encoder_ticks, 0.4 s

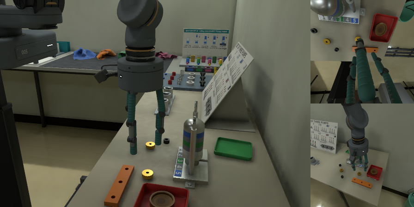R joints 3 22 45 115 -6 24 -79, 527 -147 118, 0 0 -100, 74 -67 0, 66. Torso joints 864. Base. Camera 658 -694 429, -17 92 -36, 98 18 1
2080,2293,2557,3357,1984,2315,1154,66,864,0,0,2048

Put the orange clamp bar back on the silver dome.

2170,2237,2672,3406,2021,2127,750,66,864,0,0,2048
